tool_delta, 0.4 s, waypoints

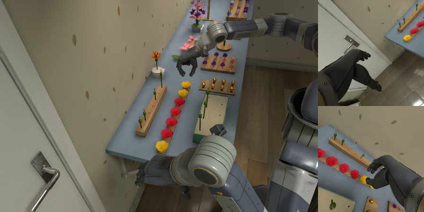R 87 667 917, 0 100 0, -95 0 32, 19, tips 14 30 124, 24 64 125, 6 64 125, -10 40 66, -21 39 59. L -18 569 315, 0 100 0, 84 0 -54, 96, tips 15 12 123, 21 -106 124, 4 -106 125, -13 -107 122, -28 -104 102. Base. Camera 872, -4 69 73, 100 6 0

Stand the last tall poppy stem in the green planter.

R436643526500500500499t500501500i500500500m500500500r500500500l499500500 L500500500500500500500
